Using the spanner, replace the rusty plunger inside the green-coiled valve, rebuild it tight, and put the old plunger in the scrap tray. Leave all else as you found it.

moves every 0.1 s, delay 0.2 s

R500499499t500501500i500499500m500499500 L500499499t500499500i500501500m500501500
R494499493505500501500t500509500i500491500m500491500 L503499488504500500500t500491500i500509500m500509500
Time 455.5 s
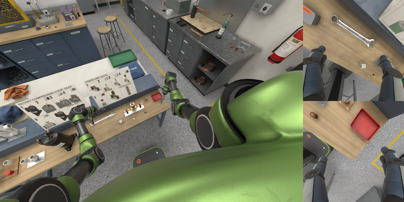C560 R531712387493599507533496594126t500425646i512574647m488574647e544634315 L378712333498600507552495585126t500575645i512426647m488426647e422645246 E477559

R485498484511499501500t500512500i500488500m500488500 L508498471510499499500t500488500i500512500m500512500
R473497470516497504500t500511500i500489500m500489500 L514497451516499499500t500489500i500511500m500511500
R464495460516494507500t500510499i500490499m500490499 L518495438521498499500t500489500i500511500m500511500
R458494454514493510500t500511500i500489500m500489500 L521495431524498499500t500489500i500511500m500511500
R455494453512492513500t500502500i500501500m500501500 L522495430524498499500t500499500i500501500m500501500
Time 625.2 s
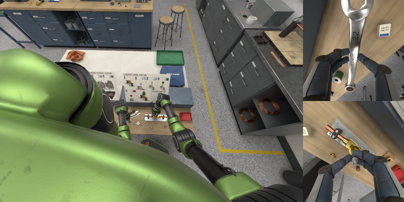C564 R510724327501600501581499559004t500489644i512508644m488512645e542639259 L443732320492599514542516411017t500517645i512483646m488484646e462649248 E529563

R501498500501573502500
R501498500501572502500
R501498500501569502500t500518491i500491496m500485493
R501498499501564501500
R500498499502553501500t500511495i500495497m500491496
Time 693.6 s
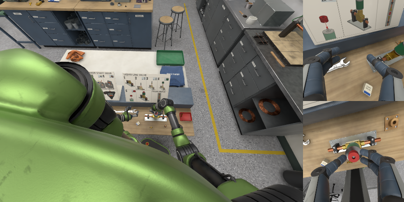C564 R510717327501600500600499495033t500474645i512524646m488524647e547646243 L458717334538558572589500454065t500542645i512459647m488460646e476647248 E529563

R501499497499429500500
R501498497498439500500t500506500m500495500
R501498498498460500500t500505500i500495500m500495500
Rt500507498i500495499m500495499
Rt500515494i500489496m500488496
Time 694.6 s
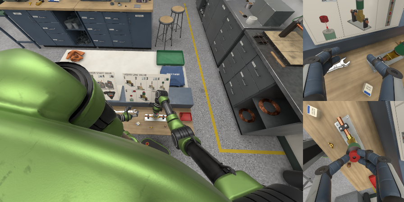C564 R510717326500600500543500590017t500483645i512517646m488517646e540636262 L458717334538558572589500454065t500542645i512459647m488460646e476647247 E529563

R500499500501561500500
R500499499501569501500
R500499499500572501500t500513495i500493498m500491497
R500499500500572501500m500490497
R500499500501572501500i500492498
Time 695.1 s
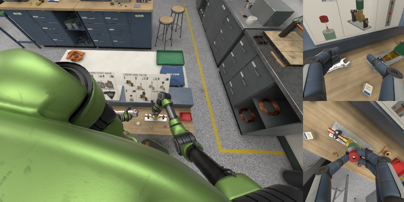C564 R510717327501600501586499551018t500482645i512516646m488517646e544642254 L458717334538558572589500454065t500542645i512459647m488460646e476647248 E529563

R501499500501572501500
R501499500502570501500
R501499500502566501500t500511496i500493498m500491497
R500499500502551501500t500505498i500497499m500496499
Rt500499500i500501500m500501500
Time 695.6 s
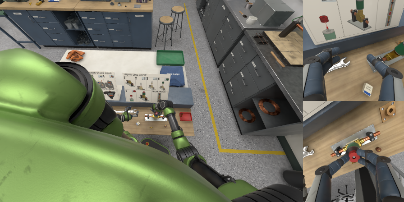C564 R511717327501600499588498452017t500482645i512516646m488517646e548648237 L458717334538558572589500454065t500542645i512459647m488460646e476647248 E529563

R500499499501499500500t500498500i500502500m500502500
R500499499501471500500t500497500i500503500m500503500
R500500498501450500500t500497500i500504500m500503500
R499499499500438500500t500494500i500506500m500505500
R499499498500432501500t500494500i500506500
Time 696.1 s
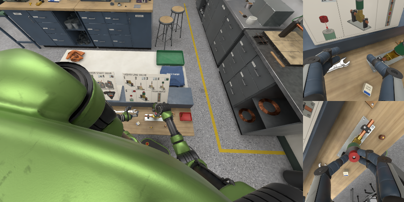C564 R510717327500600500568499427022t500479645i512518646m488520647e548649233 L458717334538558572589500454065t500542645i512459647m488460646e476647248 E529563

R499498499500430501500
R499499498500429501500t500499500
R499498499500428501500m500501500
R500498498499428501500t500506500i500495500m500495500
R500498498499428500500t500504500i500495500
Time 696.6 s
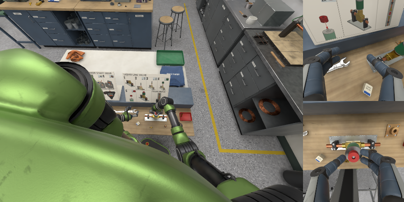C564 R510718327501600501599499513035t500473645i512525646m488524647e546645246 L458717334538558572589500454065t500542645i512459647m488460646e476647248 E529563

R501498497498437500500t500504500m500495500
R501498497498458499500t500504500i500495500m500495500
Rt500504500
Rt500504500
Rt500506498i500495498m500494498
